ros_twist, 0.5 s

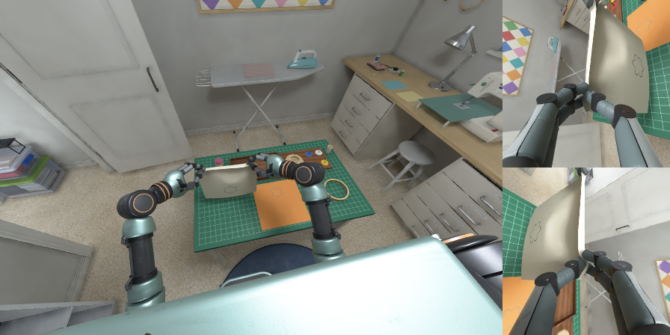R 517 -95 1081, 67 58 -46, 56 0 83, 0, tips 0 -8 147, 12 2 147, -12 2 148. L 518 102 1081, 67 -59 -45, -55 0 -83, 0, tips 0 4 145, 12 -4 146, -12 -6 146. Base. Head -12 53. Camera 120 -6 1588, 59 -13 -80, -21 -98 1

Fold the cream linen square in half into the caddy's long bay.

right_twist: {linear: {x: 0.003, y: -0.007, z: -0.003}, angular: {x: 0.00, y: 0.00, z: 0.00}}
right_gripper: {position: 0.000}
right_thumb: {thumb_x: 0.000, thumb_y: 0.000, thumb_z: 0.000}
right_index: {index_x: 0.000, index_y: 0.000, index_z: 0.000}
right_middle: {middle_x: 0.000, middle_y: 0.000, middle_z: 0.000}
left_twist: {linear: {x: 0.004, y: -0.006, z: -0.001}, angular: {x: 0.01, y: 0.00, z: 0.00}}
left_gripper: {position: 0.000}
left_thumb: {thumb_x: 0.000, thumb_y: 0.000, thumb_z: 0.000}
left_index: {index_x: 0.000, index_y: 0.000, index_z: 0.000}
left_middle: {middle_x: 0.000, middle_y: 0.000, middle_z: 0.000}
cmd_vel: {linear: {x: 0.126, y: -0.225}, angular: {z: 0.000}}
head: {pan: 0.00, tilt: 0.00}
